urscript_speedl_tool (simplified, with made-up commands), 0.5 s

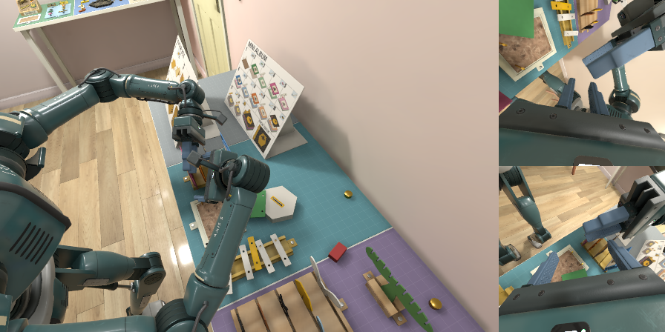R -156 518 422, -62 62 49, 16 -51 84, 92. L -193 515 455, -1 49 -87, -11 -87 -49, 26. Base. Camera 711, -5 75 66, 100 7 0

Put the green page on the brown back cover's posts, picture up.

right: speedl(in_tool([-0.005, -0.003, 0.000, 0.03, -0.04, 0.00]), a=5)
right: rq_move(3)
left: speedl(in_tool([0.000, -0.003, -0.118, 0.03, -0.03, 0.29]), a=5)
left: rq_move(194)
set_base([0.000, 0.000, 0.000])
